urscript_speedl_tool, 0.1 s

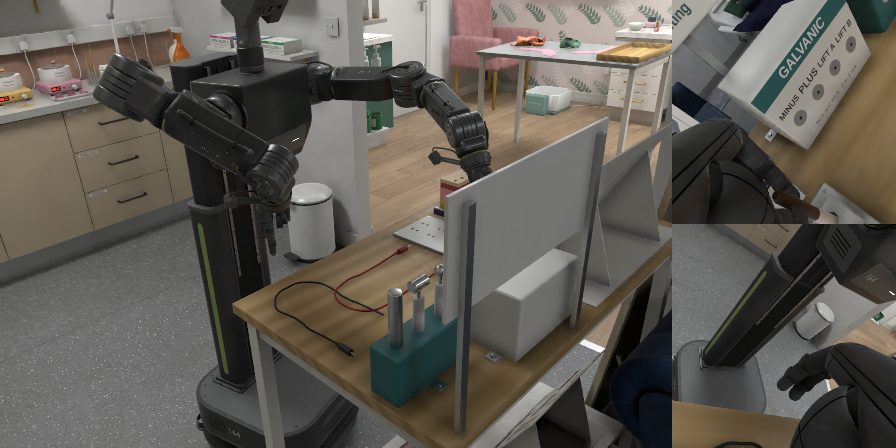R -159 502 991, 0 100 0, -22 0 98, 64, tips 13 1 104, 20 77 105, 6 78 105, -8 34 55, -18 33 50. L 276 534 1081, 0 100 0, -39 0 92, 0, tips 12 -28 104, 14 -45 106, 5 -37 59, -8 -34 53, -18 -33 48. Base. Camera 1495, -3 43 90, 100 6 0

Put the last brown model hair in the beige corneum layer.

speedl(in_tool([0.000, 0.000, 0.000, 0.00, 0.00, 0.00]), a=5) # right
rq_move(53) # right
set_thumb([0.000, 0.000, 0.000]) # right
set_index([0.000, 0.000, 0.000]) # right
set_middle([0.000, 0.000, 0.000]) # right
set_ring([0.000, 0.000, 0.000]) # right
set_little([0.000, 0.000, 0.000]) # right
speedl(in_tool([-0.024, 0.048, -0.172, -0.01, 0.00, 0.09]), a=5) # left
rq_move(255) # left
set_thumb([0.000, 0.000, 0.000]) # left
set_index([0.000, 0.000, 0.000]) # left
set_middle([0.000, 0.000, 0.000]) # left
set_ring([0.000, 0.000, 0.000]) # left
set_little([0.000, 0.000, 0.000]) # left
set_base([0.000, 0.000, 0.00])
